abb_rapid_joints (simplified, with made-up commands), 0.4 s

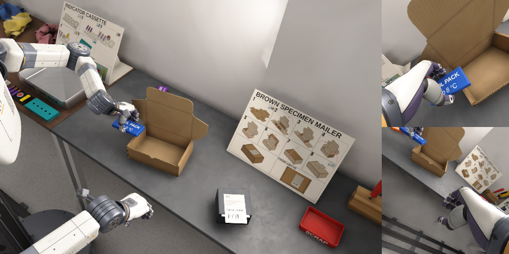R joints 51 87 -63 120 89 -44 -10, 445 -328 183, -1 0 -100, 76 65 0, 30, tips 15 24 124, 21 69 125, 4 70 125, -12 70 121, -28 72 110. L joints 61 31 -81 115 30 -110 119, 499 115 126, 6 -7 -100, -72 -69 1, 53, tips 15 -11 124, 21 -79 125, 4 -80 125, -13 -80 122, -27 -75 109. Torso joints 767. Base. Camera 428 -836 1134, 23 64 -73, 96 -27 6
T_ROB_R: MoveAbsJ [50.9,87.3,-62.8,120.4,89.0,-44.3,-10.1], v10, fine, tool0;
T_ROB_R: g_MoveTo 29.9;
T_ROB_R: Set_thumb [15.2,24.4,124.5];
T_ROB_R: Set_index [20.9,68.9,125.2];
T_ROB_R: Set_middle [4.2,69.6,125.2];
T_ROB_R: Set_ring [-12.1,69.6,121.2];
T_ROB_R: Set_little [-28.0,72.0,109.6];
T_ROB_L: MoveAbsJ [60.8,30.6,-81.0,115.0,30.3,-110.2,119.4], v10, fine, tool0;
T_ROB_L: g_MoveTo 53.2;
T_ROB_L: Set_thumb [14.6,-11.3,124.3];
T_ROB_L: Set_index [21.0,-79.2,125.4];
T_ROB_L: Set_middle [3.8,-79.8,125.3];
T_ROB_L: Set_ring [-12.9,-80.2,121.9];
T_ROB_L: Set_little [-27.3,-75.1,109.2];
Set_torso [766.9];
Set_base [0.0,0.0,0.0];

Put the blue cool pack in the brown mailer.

T_ROB_R: MoveAbsJ [50.8,87.4,-62.8,120.4,89.1,-44.1,-10.3], v10, fine, tool0;
T_ROB_R: Set_thumb [15.5,24.4,124.6];
T_ROB_R: Set_index [20.9,69.0,125.2];
T_ROB_R: Set_little [-27.9,72.0,109.6];
T_ROB_L: MoveAbsJ [66.4,10.9,-80.7,85.1,32.4,-107.1,112.1], v300, fine, tool0;
T_ROB_L: g_MoveTo 38.6;
T_ROB_L: Set_thumb [14.6,-27.4,122.4];
T_ROB_L: Set_index [21.3,-69.5,124.2];
T_ROB_L: Set_middle [4.0,-74.2,124.2];
T_ROB_L: Set_ring [-12.6,-77.4,121.6];
T_ROB_L: Set_little [-27.3,-74.9,109.2];
Set_base [-0.1,0.1,0.0];
